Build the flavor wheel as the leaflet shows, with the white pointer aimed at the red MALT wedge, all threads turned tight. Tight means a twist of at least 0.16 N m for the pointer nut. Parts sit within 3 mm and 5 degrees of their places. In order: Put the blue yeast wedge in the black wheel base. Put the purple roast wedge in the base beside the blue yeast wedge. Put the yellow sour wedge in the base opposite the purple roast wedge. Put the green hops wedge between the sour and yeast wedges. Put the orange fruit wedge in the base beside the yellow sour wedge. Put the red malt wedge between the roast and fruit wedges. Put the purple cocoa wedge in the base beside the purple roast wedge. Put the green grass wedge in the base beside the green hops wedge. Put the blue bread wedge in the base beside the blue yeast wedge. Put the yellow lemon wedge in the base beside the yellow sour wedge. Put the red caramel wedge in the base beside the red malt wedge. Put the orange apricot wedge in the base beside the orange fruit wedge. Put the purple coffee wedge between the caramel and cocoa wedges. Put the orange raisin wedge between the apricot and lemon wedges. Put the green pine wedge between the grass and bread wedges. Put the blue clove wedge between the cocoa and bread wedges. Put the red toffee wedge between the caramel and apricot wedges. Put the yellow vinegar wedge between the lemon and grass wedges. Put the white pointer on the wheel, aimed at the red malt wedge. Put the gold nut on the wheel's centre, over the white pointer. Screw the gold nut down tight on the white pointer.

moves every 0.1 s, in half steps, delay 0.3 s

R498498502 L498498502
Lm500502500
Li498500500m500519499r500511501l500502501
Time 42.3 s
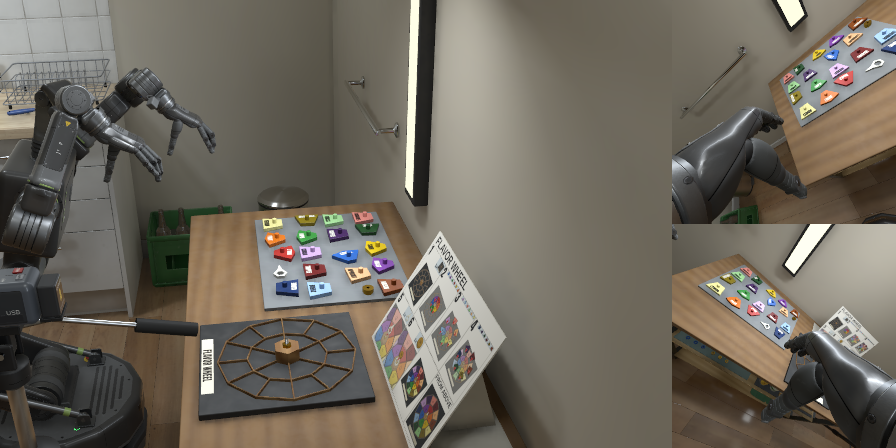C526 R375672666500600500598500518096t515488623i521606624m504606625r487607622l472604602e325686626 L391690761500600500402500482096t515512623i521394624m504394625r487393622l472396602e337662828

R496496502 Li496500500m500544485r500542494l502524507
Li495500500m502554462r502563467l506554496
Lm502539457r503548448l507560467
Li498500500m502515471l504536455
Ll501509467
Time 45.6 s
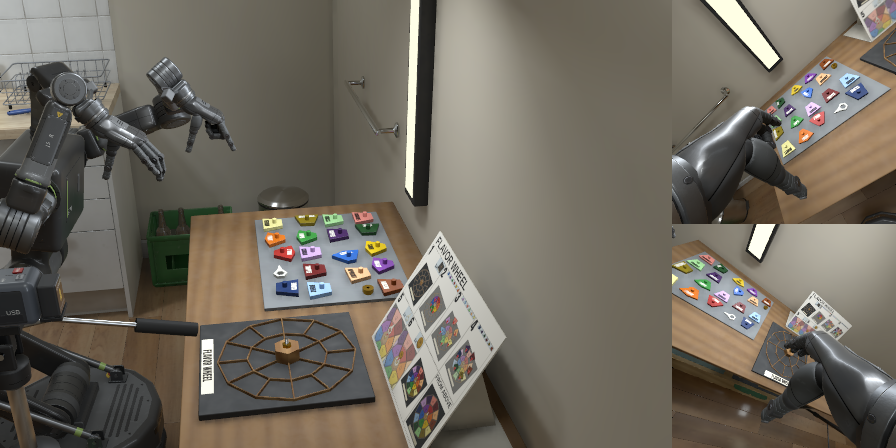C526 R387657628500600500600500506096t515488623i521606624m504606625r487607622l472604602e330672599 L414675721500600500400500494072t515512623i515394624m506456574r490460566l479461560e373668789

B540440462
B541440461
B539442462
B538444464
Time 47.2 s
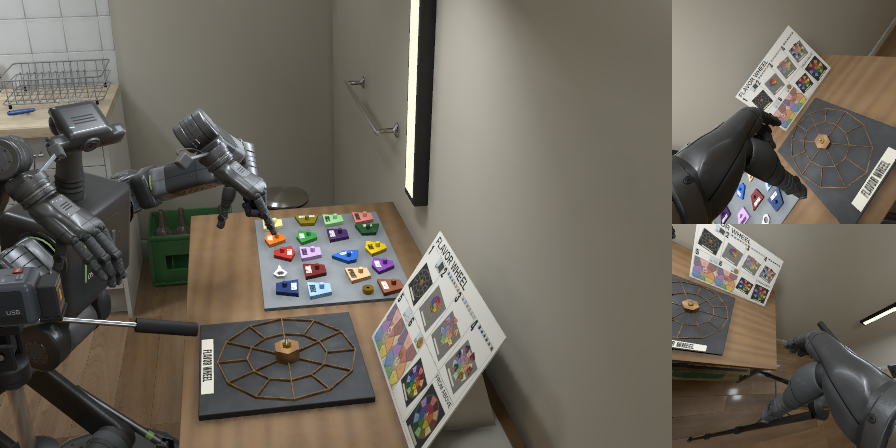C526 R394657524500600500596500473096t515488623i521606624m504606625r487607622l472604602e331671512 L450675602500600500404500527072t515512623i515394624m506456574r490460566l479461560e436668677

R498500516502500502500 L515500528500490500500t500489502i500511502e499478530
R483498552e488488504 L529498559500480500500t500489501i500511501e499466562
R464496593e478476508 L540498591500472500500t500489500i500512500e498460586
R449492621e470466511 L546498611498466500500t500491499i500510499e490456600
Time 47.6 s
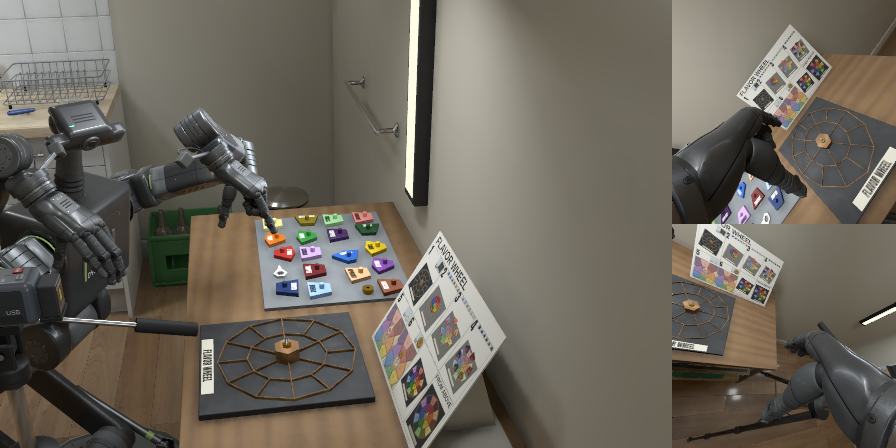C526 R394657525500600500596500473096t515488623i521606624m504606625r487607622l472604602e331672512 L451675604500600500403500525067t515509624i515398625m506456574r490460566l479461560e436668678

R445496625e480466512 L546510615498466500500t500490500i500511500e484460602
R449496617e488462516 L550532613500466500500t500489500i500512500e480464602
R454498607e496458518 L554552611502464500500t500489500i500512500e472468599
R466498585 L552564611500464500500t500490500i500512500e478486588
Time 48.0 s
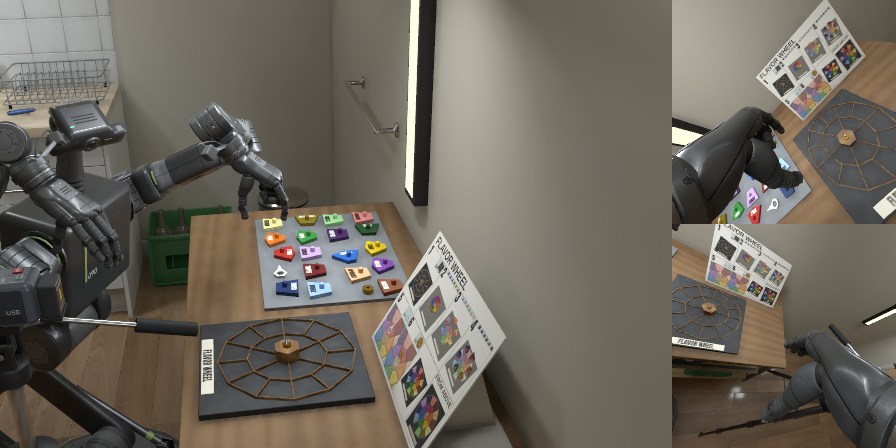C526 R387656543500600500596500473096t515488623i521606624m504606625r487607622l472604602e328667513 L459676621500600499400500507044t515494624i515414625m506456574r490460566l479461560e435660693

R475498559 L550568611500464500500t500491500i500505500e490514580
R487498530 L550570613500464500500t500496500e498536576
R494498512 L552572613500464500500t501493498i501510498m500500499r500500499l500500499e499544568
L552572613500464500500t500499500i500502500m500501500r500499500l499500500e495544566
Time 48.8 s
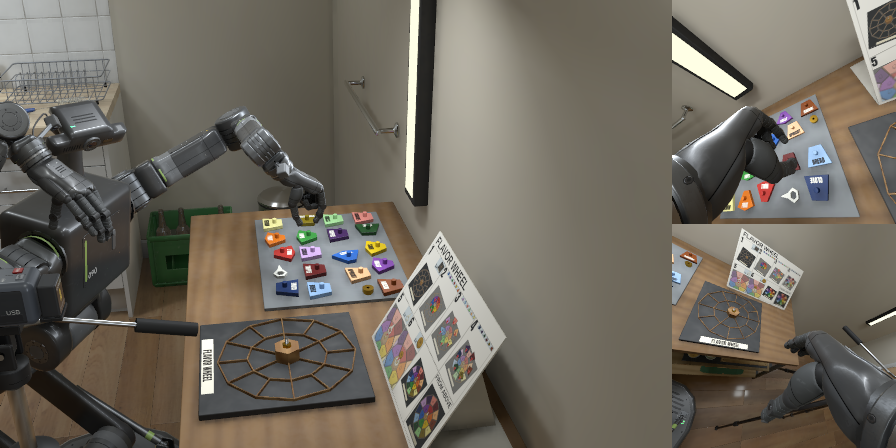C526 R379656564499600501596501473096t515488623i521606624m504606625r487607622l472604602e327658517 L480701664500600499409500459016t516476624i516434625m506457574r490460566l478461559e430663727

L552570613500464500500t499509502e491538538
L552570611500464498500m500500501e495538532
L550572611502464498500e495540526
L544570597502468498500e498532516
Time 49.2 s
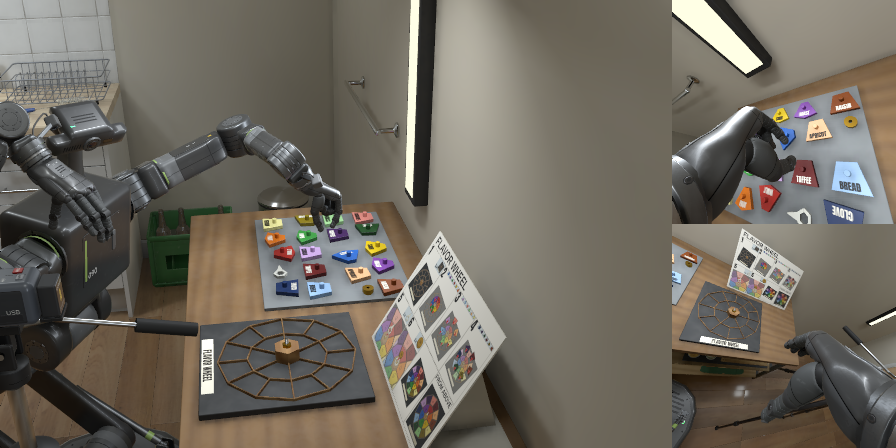C526 R379656564499600501596501473096t515488623i521606624m504606625r487607622l472604602e327658517 L491715686500600499421499439013t515473624i515434625m506456574r490460566l479461559e429671737

L536568581500474500500
L521556550500484500500
L509540526
L502520506
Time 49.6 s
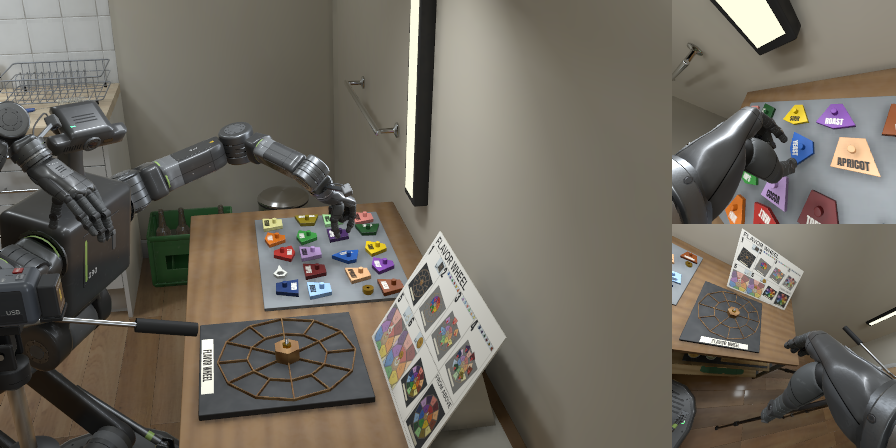C526 R379656564499600501596501473096t515488623i521606624m504606625r487607622l472604602e327658517 L501730707500600500437500422017t515475624i515431625m506456574r490460566l478461560e428678742

hold
L498498498500500498500
hold
hold
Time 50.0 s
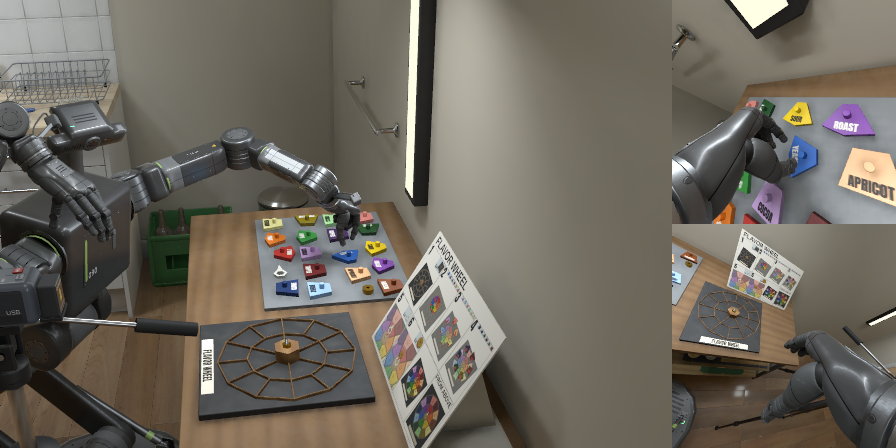C526 R379656564499600501596501473096t515488623i521606624m504606625r487607622l472604602e327658517 L503737712499600500441499419017t515475624i515431626m506456574r490460566l478461560e428682743

hold
hold
R496496502 L498494500
hold
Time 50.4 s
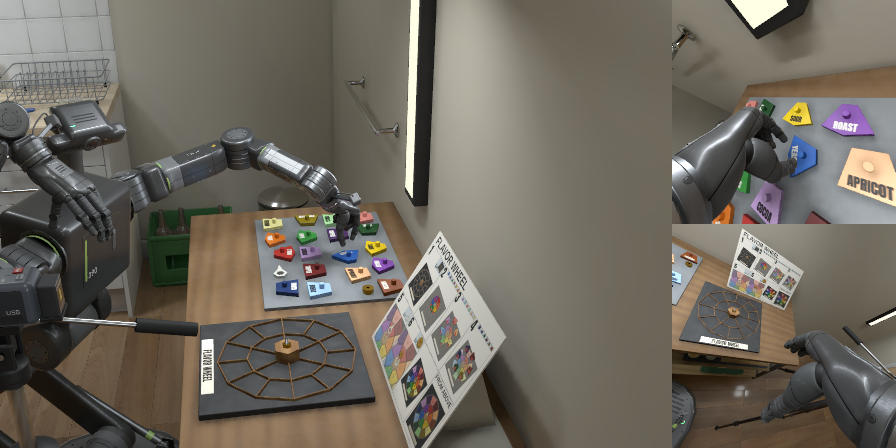C526 R379656564499600501596501473096t515488623i521606624m504606625r487607622l472604602e327658517 L503737711500600500441500419017t515475624i515431626m506456574r490460566l478461560e428682743

hold
hold
L500510494t500498500i500501500
L500522486t500496500i501505499m500500499r500500499l501500499
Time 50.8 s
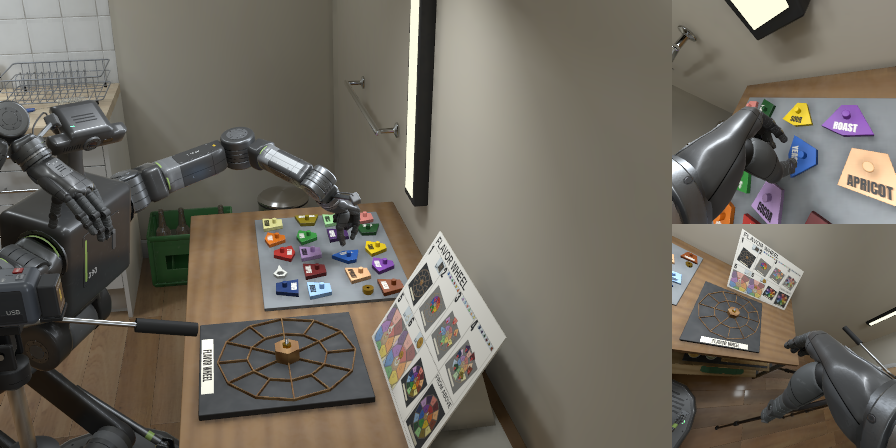C526 R378656564499600501596501473096t515488623i521606624m504606625r487607622l472604602e327658517 L503736711500600500441500419017t515475624i515431626m506456574r490460566l478461560e428682743

L502532484t500499500i500503500m500501500r499500500l501500500
L500532490t500496500i500504500m500501500
L500528496i500504500m500500501
L498520500t500496500i500505500m500499500
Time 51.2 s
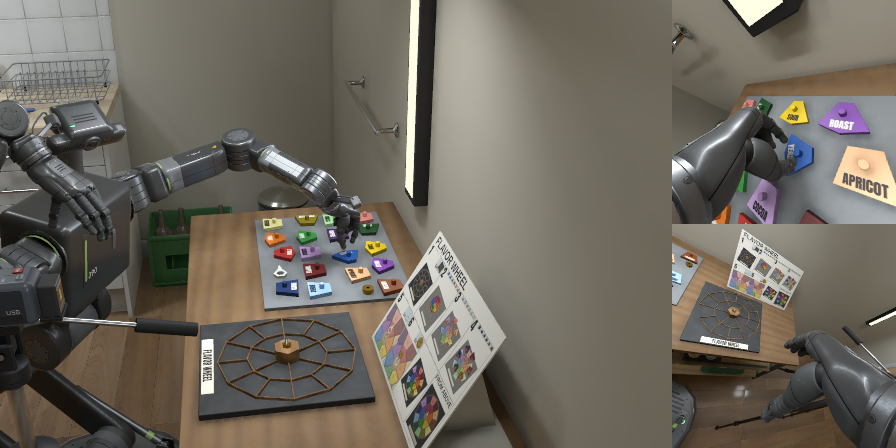C526 R378656564499600501596501473096t515488623i521606624m504606625r487607622l472604602e327658517 L503739710500600500441500419013t515473624i515434625m506456574r490460566l479461559e429683742

R496498500 L498510500t500497500i500505500
Lt500497500i501505500r501500500
L498498500t500497500i501505500
Lt500496500i501505500
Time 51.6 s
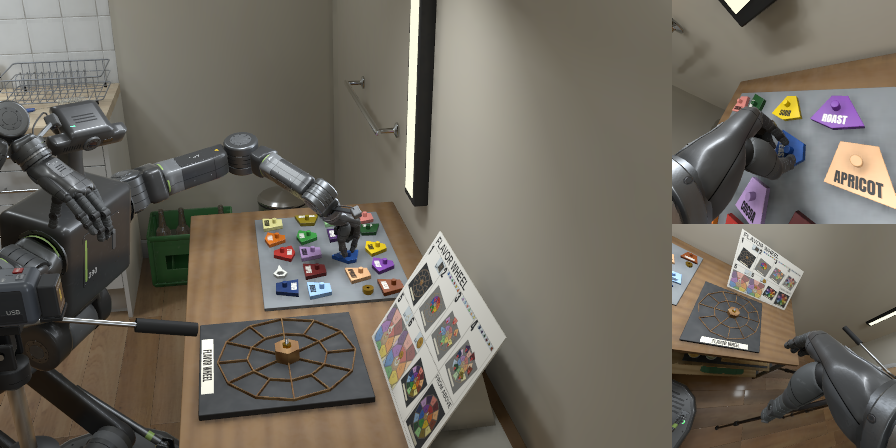C526 R378656564499600501596501473096t515488623i521606624m504606625r487607622l472604602e327658517 L503745709500600500441500419006t515469624i515439626m506456574r490460566l479461560e430686741

Lt500499500i500503499
Lt500494498i501506497m500500498r500500498l500499499
Lt501490497i502510496m500500497r500500497l500500497
L498488500t501489496i502510496m500500497
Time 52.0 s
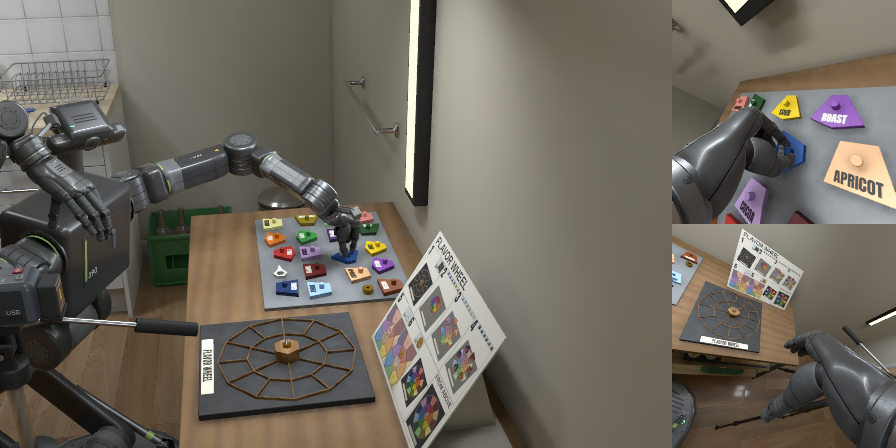C526 R378656564499600501596501473096t515488623i521606624m504606625r487607622l472604602e327658517 L503745709500600500441500419003t515467625i516443626m506456574r491460566l479461560e430686741

L498472500t501489497i501511497m500500497r499500497l501500497
L496450492500500500500m500500497r499500497
L487432476i501511496m500500497r500500497l501499498e502466488
L475428445500496502500m500500497r500500497l500500498
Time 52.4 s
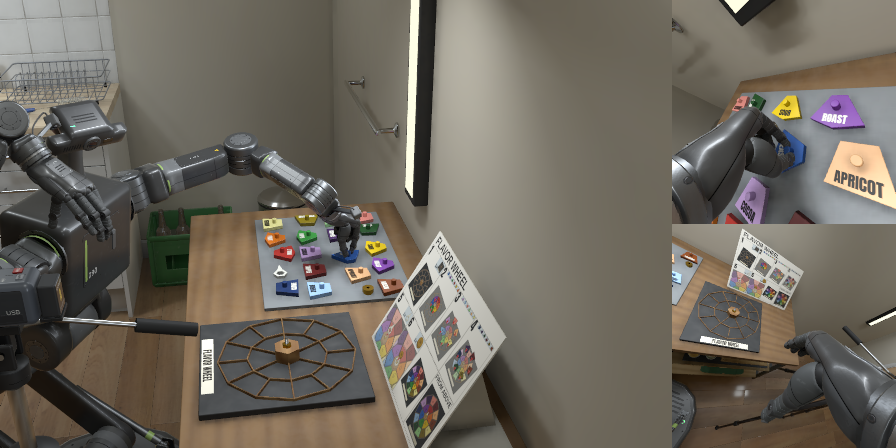C526 R378656564499600501596501473096t515488623i521606624m504606625r487607622l472604602e327658517 L503743709500600500441500419002t515466624i516443625m506456571r490460563l479461556e430685741

L462432411500492500500
L452452385500490500500m500500497r500499497l500500498
L447472371500490500500e532476421
L445490367500490502500m500500497r500499498l500499498e528458407
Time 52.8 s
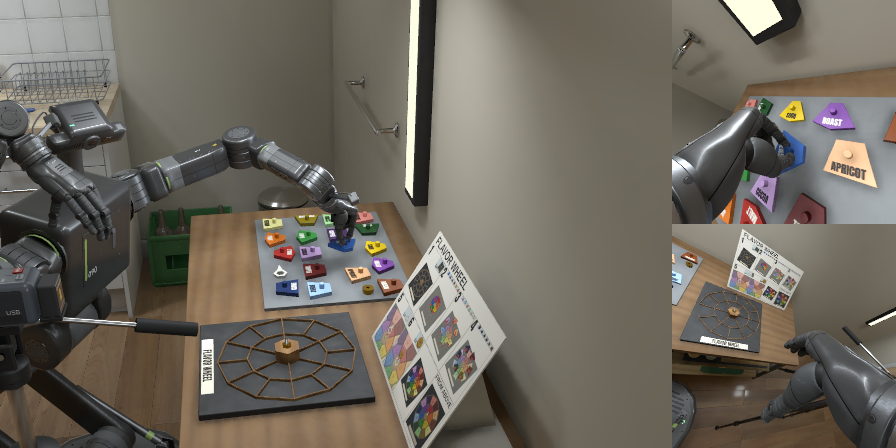C526 R378656564499600501596501473096t515488623i521606624m504606625r487607622l472604602e327658517 L499731699500600500443499418002t515466624i516444625m507456567r490460559l479461554e431679737

Re504502500 L443496365500490502500e520438392
L443496367500490500500e511438384
L443496369500490500500m500499499r499499499l500499499e503446380
L443498369500490500500e501468380
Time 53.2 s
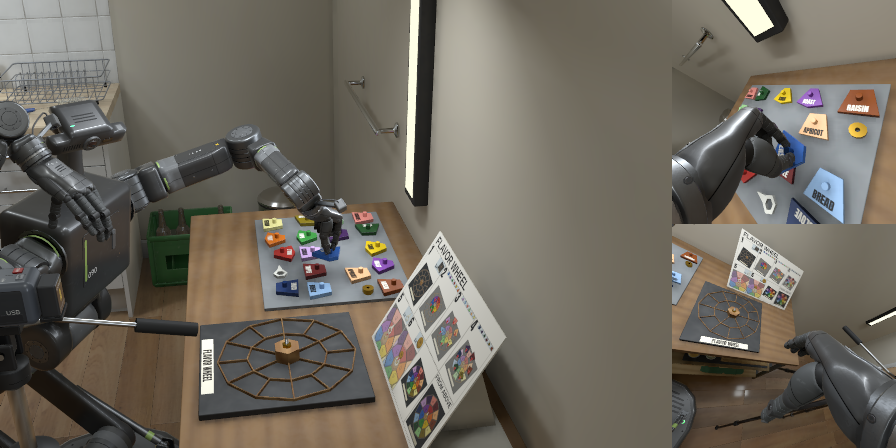C526 R378656564499600501596501473096t515488623i521606624m504606625r487607622l472604602e327658517 L489728673500600500449500414002t515466624i516444625m507456564r490459557l478460552e436671719

L445496371500490502500e493474374
L445498369500490502500e487486370
L445496369498490500500e483498370
L443498369498490500500e483522376
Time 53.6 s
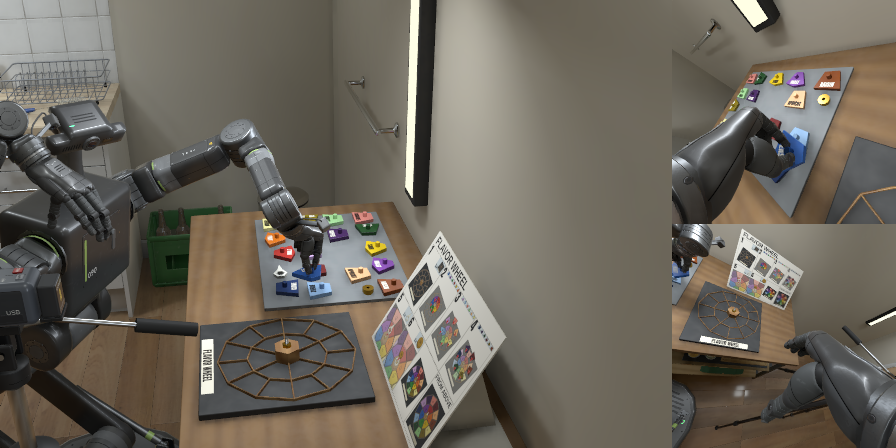C526 R378656564499600501596501473096t515488623i521606624m504606625r487607622l472604602e327658517 L479727651500600500454500411002t515466624i516444625m507455563r490458556l478459551e437664702

Re498500500 L443498371498490500500e483548382
L447504379500490500500e482568388
L456516397500492500500
L466522425498494500500
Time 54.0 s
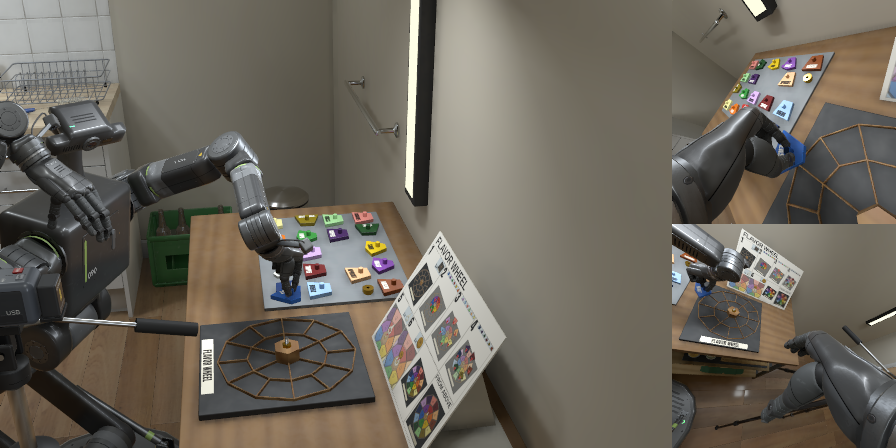C526 R378656564499600501596501473096t515488623i521606624m504606625r487607622l472604602e327658517 L468727624500600500461500408002t515466624i516444625m507455563r490458556l478459551e434664677

L481524458
L492518486
L498508500
L498502502
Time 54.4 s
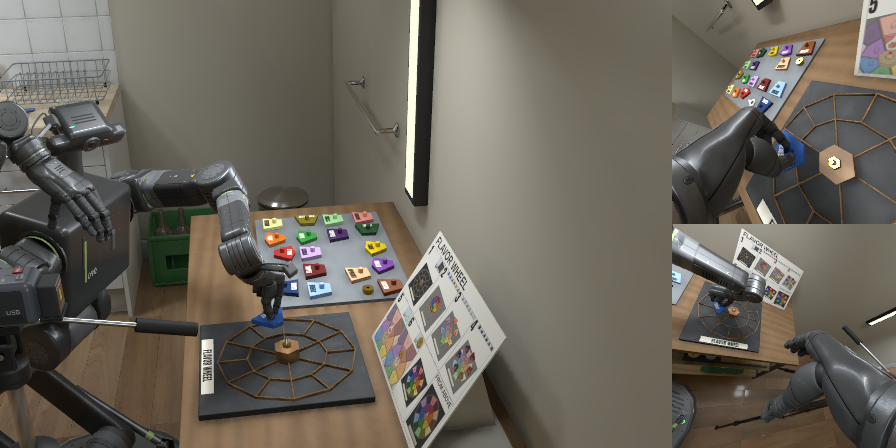C526 R378656563499600501596501473096t515488623i521606624m504606625r487607622l472604602e327658518 L460730605499600500466500406002t515466624i516444625m507455563r490458556l478459551e429674657

hold
hold
hold
hold
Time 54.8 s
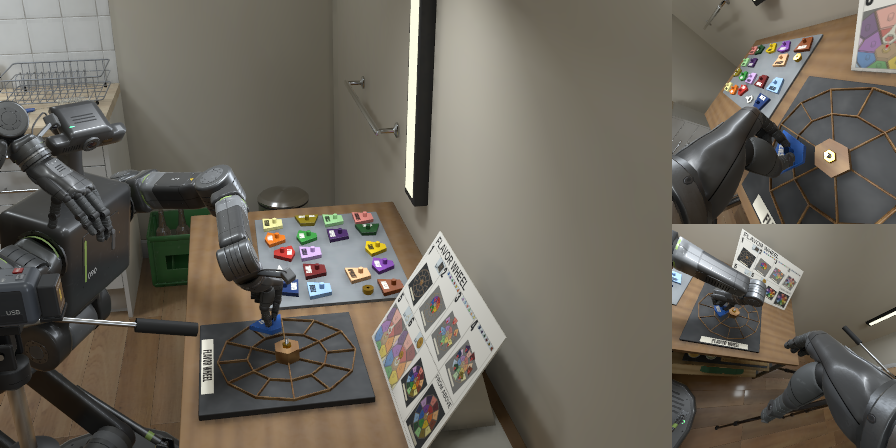C526 R378656564499600501596501473096t515488623i521606624m504606625r487607622l472604602e327658518 L460732604499600500465499406002t515466624i516444625m507455563r490458556l478459551e428677655

L500498506
hold
L500498506
hold
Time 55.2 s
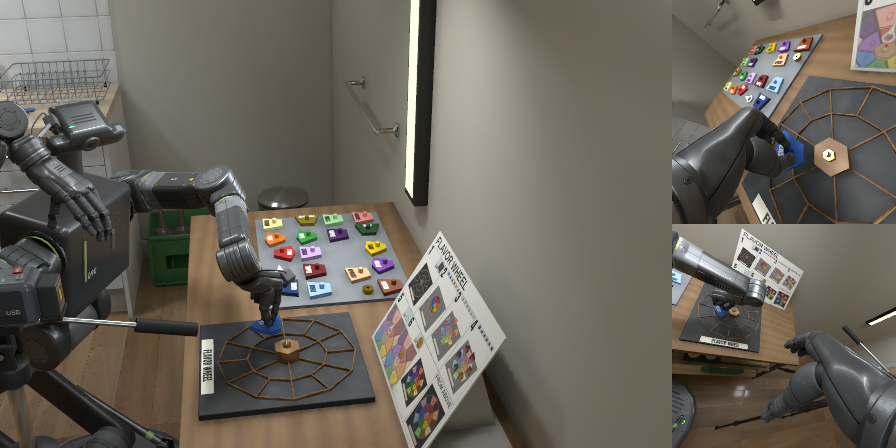C526 R378656564499600501596501473096t515488623i521606624m504606625r487607622l472604602e327658518 L460732604499600500465499406002t515466624i516444625m507455563r490458556l478459551e428677655

hold
hold
L502520496506496502500
L508542490510492506500
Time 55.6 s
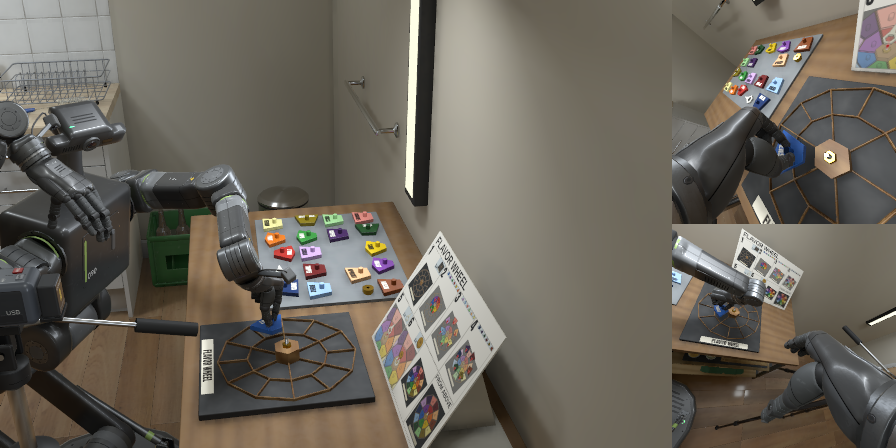C526 R378656564499600501596501473096t515488623i521606624m504606625r487607622l472604602e327658518 L460733605499600500465499406002t515466624i516444625m507455563r490458556l478459551e429676656

L506550488512492508500e467542443
L504536494510496508500
L504520496t502489497i501509497r500499500
L504510498500500500500t502491498i501507498
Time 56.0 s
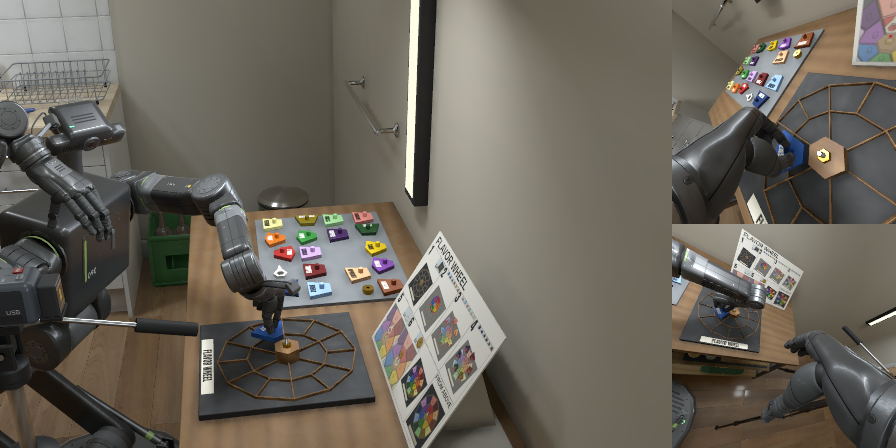C526 R378656564499600501596501473096t515488623i521606624m504606625r487607622l472604602e327658518 L461738603497600504469503405002t515466624i516444625m507455563r490458556l478459551e427681651

L500508502492500492500t500497499i500503499
L494510508486500488500t500501500i500500499r500501500e533492543
L494506508486500490500t500502500i500500499
Lt500502500i500499500
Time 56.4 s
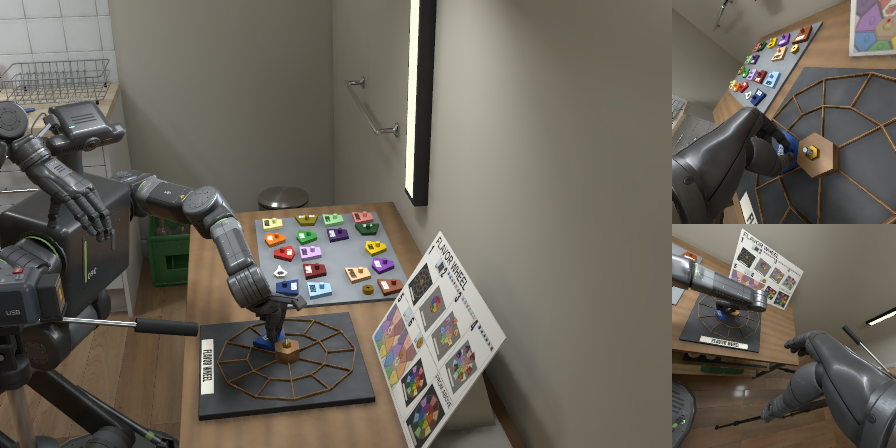C526 R378656564499600501596501473096t515488623i521606624m504606625r487607622l472604602e327658518 L462742602494600507470505405002t515466624i516443626m507455563r490457556l478459551e423685645

L498496502498500498500t500502500i500498500
Lt500502500i499497500
Lt500501500
L500490502i499497500m500500502r500501502l500501501
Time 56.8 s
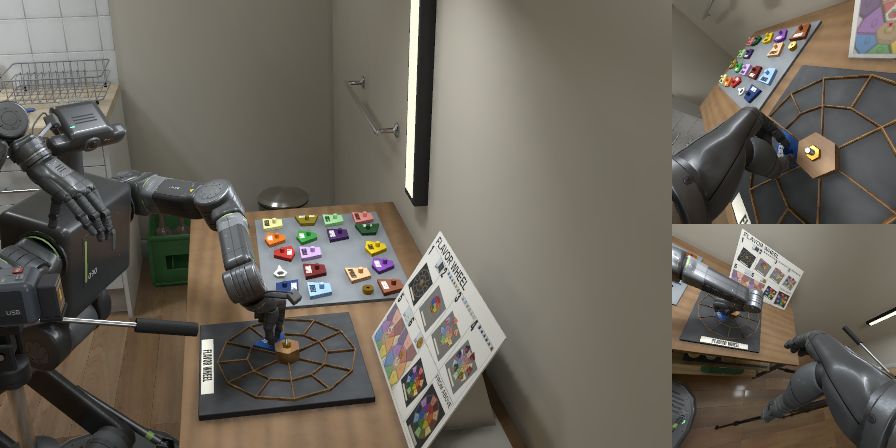C526 R378656564499600501596501473096t515488623i521606624m504606625r487607622l472604602e327658518 L461744603500600500470500405006t515469624i516442625m507455563r490458556l478459551e428684651

L500476502i500498500m500502506r500503503l500501503e500504500
L504456510t500504500i499493500m500501504r500501506l501502506e502488508
L515440528500502500500t500505500m500501506l501501505e508468522
L533438553500504500500i500495500m500500505r500500503e519456546
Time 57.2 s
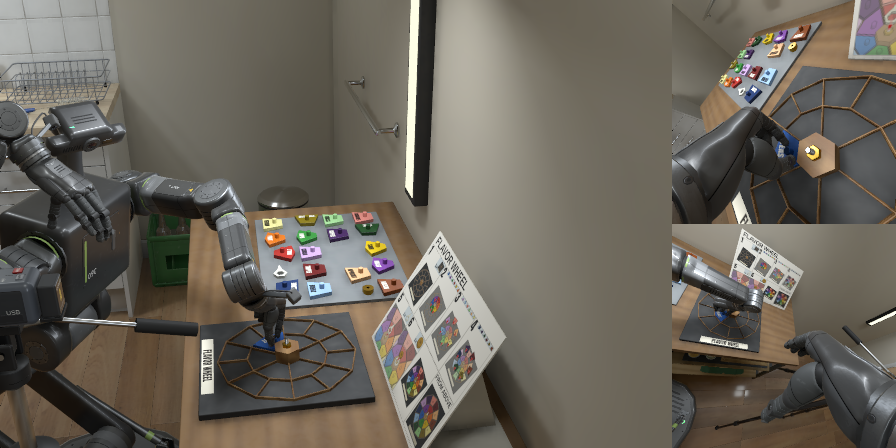C526 R378656564499600501596501473096t515488623i521606624m504606625r487607622l472604602e327658518 L461742603500600500469500405009t515470624i515438625m507456565r490460558l478460552e428684652

L554454583500506500500m499500505r500500502l500500502e534468575
L570476607500508500500r500500502e540474593
L581488618500508500500m500500502r500500502l500500502e530464597
L581496622500508500500r500500502e522464596
